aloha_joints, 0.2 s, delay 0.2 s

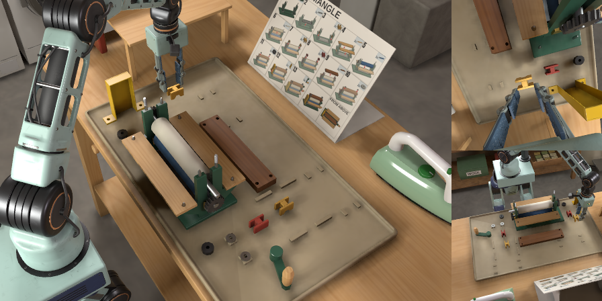R joints -39 42 -6 78 5 61 122, 509 337 110, 0 0 -100, -100 0 0, 39. Torso joints 368. Base. Camera -9 -695 1112, 37 55 -75, 83 -56 0
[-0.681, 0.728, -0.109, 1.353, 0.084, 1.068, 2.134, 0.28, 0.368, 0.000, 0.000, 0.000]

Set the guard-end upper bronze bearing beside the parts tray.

[-0.681, 0.784, -0.107, 1.389, 0.092, 0.972, 2.128, 0.22, 0.368, 0.000, 0.000, 0.000]
